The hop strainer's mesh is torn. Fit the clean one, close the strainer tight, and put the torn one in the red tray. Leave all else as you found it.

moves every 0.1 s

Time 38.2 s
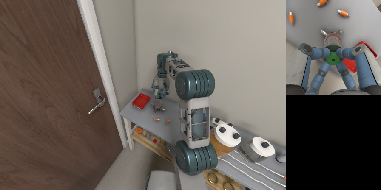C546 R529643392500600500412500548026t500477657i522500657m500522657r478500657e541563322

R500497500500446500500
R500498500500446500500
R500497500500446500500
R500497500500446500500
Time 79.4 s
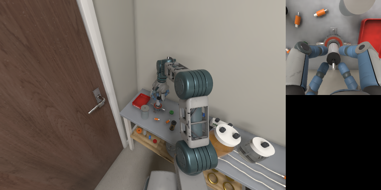C546 R529652391500600500476500597049t500466657i534500657m500534657r467500657e541565324

Rt500484500i516500500m500516500r483500500
hold
hold
R500498500
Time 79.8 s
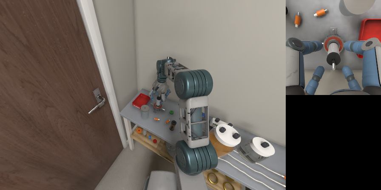C546 R529652391500600500476500597072t500455657i545500657m500545657r455500657e541565324

R500490500
R500480499
R497468498
R492462494
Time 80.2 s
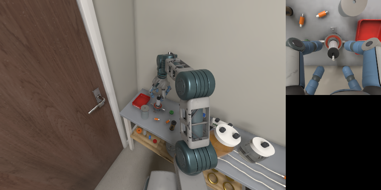C546 R528642391500600501476500597072t500454657i546500657m500545657r455500657e541563322

R480470485
R468484475
R460495469
R460502469
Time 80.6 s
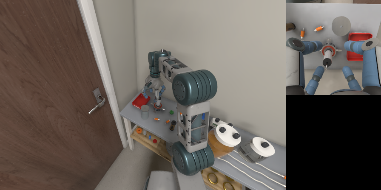C546 R514636380500600501476499597072t500454657i546500657m500545657r455500657e537559313

R465511472
R470518477
R481520486
R491519493
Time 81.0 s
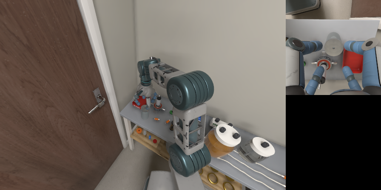C546 R504643372501600500476500597072t500454657i546500657m500545657r455500657e532557308

R498514498
R499508499
R500504500
hold
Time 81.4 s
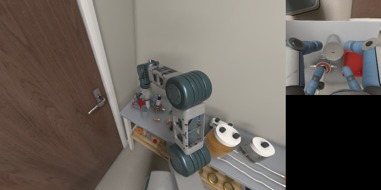C546 R503647371500600500476500597072t500454657i546500657m500545657r455500657e531557309

hold
hold
R500507499
R500514499
